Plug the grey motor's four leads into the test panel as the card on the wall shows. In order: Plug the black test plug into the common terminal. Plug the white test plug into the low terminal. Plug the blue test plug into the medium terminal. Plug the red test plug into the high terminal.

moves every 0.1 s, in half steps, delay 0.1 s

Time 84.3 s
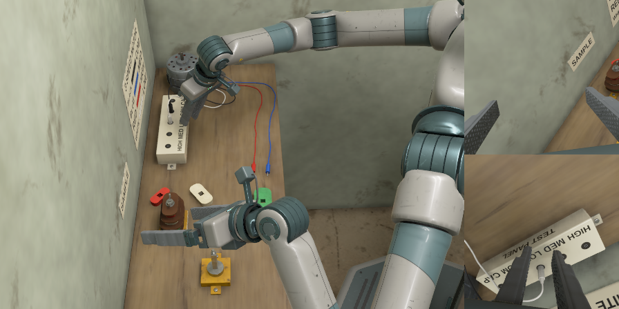C546 R456790568467594511436486425030e551743602 L457734434422549538559540570128e545757356

R574492462459524478500e518528509
R574494462462524478500e520532509
R573496464462524478500
R573498464461524479500
R573500464459524478500
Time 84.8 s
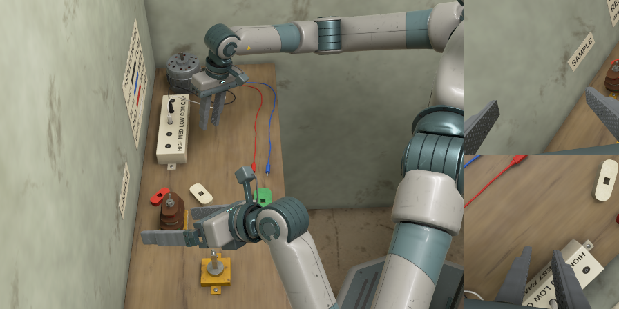C546 R470789560481598489421478443030e555749604 L457734434422549538559540570128e545757356

R573500464459524478500
R571500465461526479500e536530526
R570502467461526479500e541530529
R570502467461524479500e546538524
R571504468460524477500
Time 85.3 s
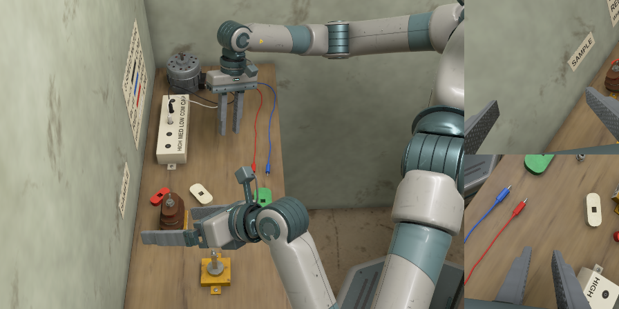C546 R484790553490593465409477464030e563757609 L457734434422549538559540570128e545757356

R570504467459524478500
R569508469461524479500
R566510469461524479500
R565512471461524479500
R562514472459524478500
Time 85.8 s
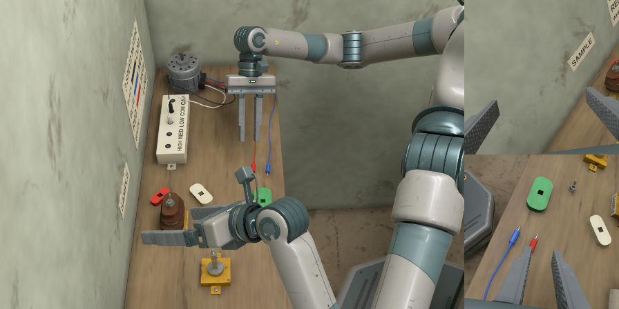C546 R498792546494581442402484486030e575768612 L457734434422549538559540570128e545757356

R559518475461524479500
R551522477465522481500
R542526481468520483500e563558484
R529530488473516486500
R517530493481512490500
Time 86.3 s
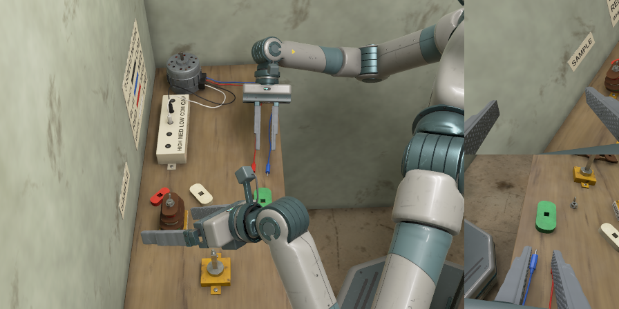C546 R508796541493564424400496505030e589781611 L457734434422549538559540570128e545757356

R510528498486508493500
R505520498491506495500
hold
hold
hold
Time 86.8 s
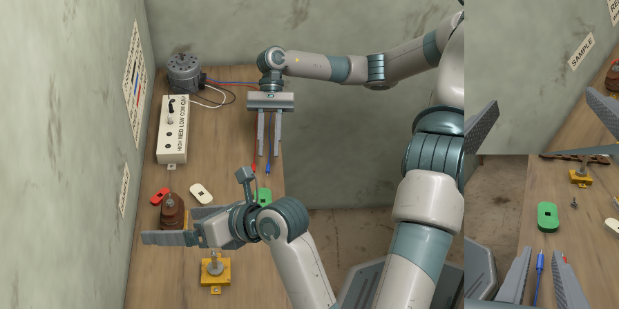C546 R509801540492558419401501511030e595786609 L457734434422549538559540570128e545757356

hold
R502512496
R500524491
R499534488499500502500
R499536488
R501532489
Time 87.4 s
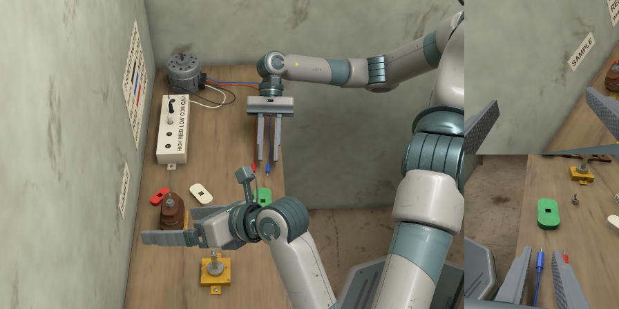C546 R509805539492558419401500511030e596787608 L457734434422549538559540570128e545757356

R502524492
R502514496
R503506499502500501500
hold
R502498501502500501470
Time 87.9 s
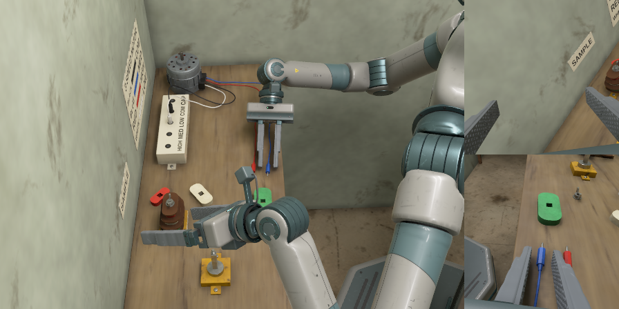C546 R509809538491558419401500511030e597789606 L457734434422549538559540570128e545757356

R502498501
hold
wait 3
R501474503504498502500
R496450503509494505500
R490430506518490509500
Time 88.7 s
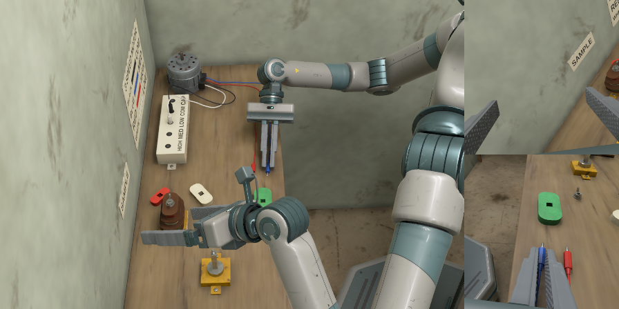C546 R509809538491559420401500510011e596789606 L457734434422549538559540570128e545757356

R483426507525484513500
R476428512530480516500
R470434514534478518500e420436510
R464444517537476520500e419434503
R458452516537476520500
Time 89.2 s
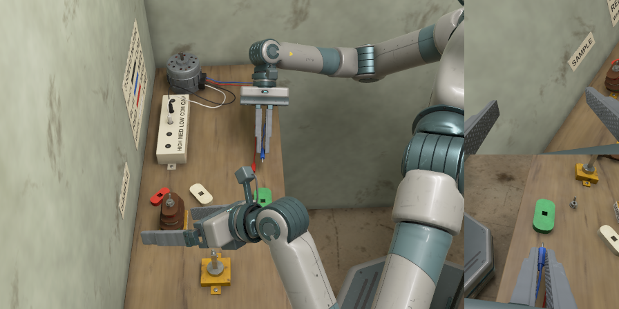C546 R505795540494571430400490499011e585778611 L457734434422549538559540570128e545757356

R450460521539476521500
R445468523539478521500
R441472525539478521500
R438476528539478521500
R433480528539476521500
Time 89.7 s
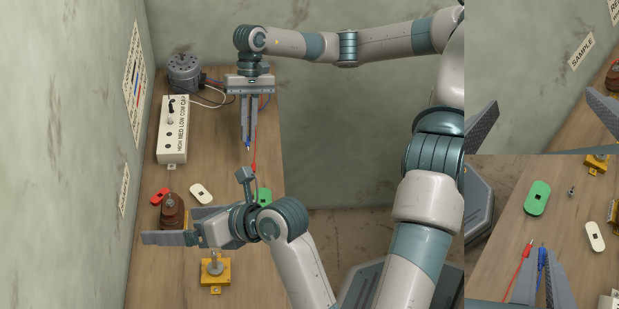C546 R494787544493586450404480478011e569764610 L457734434422549538559540570128e545757356

R429484531539476521500
R429486531539476521500
R429486532539478521500
R427488531538478522500e455448474
R427490531538476522500e459454471
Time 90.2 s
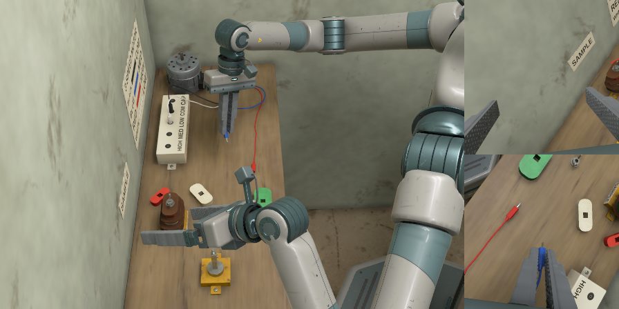C546 R480784550487596474413476457011e558750607 L457734434422549538559540570128e545757356

R424494532538476522500
R424494532539476521500
R424496532539478521500
R425496530539478521500
R427496531538476522500
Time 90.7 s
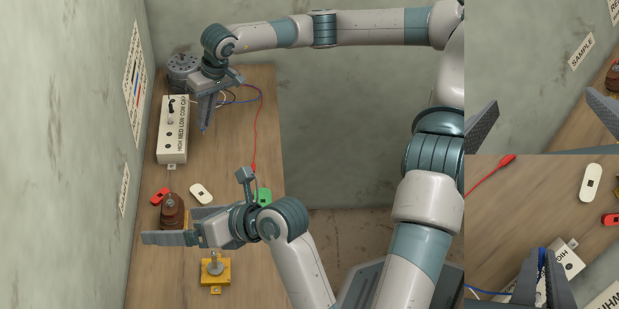C546 R464783556476597497425480437011e550741602 L457734434422549538559540570128e545757356

R428498530538476522500
R429500531538476522500
R432504530539478521500
R439506526535478519500e486496475
R448512522532480517500
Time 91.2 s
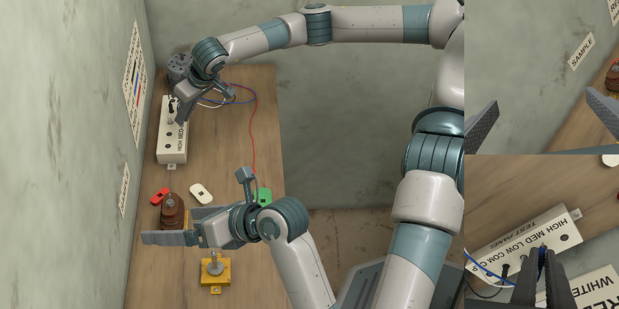C546 R449784562462591517439489421011e545735597 L457734434422549538559540570128e545757356

R462522516526484516500
R476532510520488513500
R491534504513490509500
R499530502509494505500
R502518501
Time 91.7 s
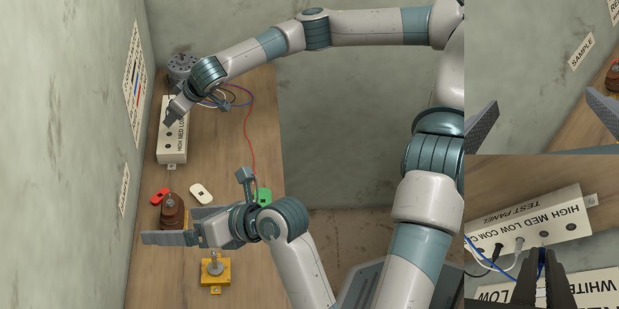C546 R441789565451582528449499414011e545737595 L457734434422549538559540570128e545757356

hold
hold
hold
hold
R503500499501500503500
R503504499
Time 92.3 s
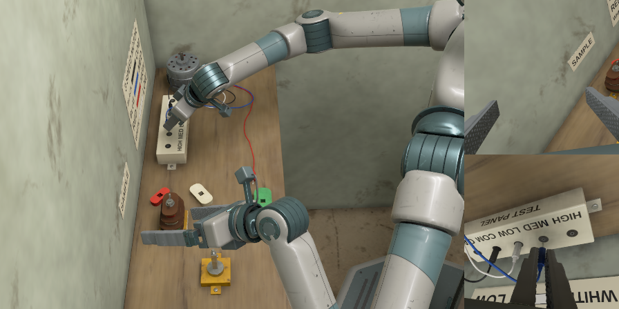C546 R441792565450581529450501413011e545738594 L457734434422549538559540570128e545757356

R503506499
R503508499502500501500
R504508500
R504508500
R504508502
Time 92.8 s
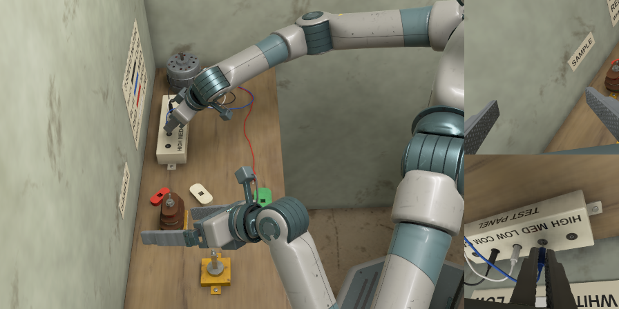C546 R441793565449581530450501413011e545739594 L457734434422549538559540570128e545757356

R504510502
R502516501
R504520500
R504526500
R504530500
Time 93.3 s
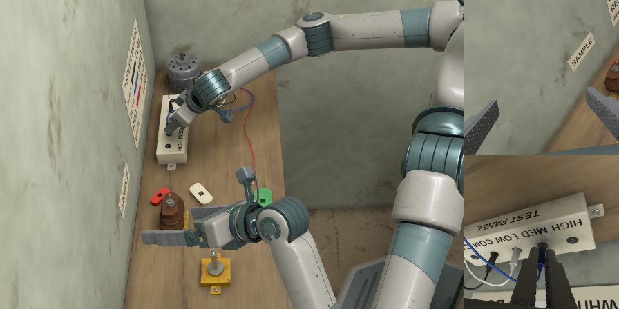C546 R441795565448580531450501413011e545740594 L457734434422549538559540570128e545757356

R504532500
R504536500
R504536500
hold
hold
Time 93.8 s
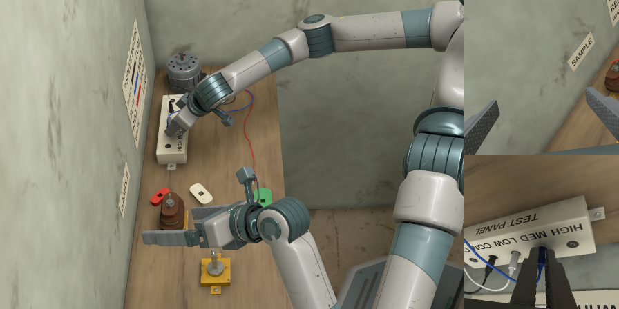C546 R441797565447579531450501414011e546742593 L458734434422549538559540570128e545757356

R504516500
R504506500
R504500500
R504496500
hold
hold
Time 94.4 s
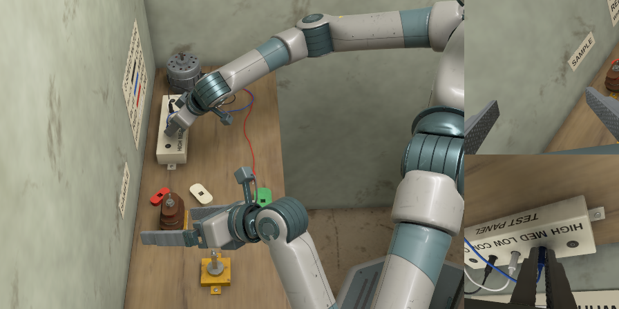C546 R441797565449580531450501413011e545741594 L457735434422549538559540570128e545757356

hold
hold
R504494500498500499519
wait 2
R504496500500500500500
hold
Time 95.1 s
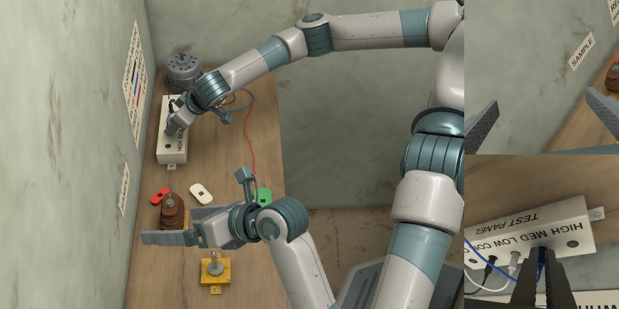C546 R441797565449581530450501413011e545741594 L457734434422549538559540570128e545757356

hold
R505494498
R515486492493504496500
R529476484486508493500e500498500
R542470477477512488500
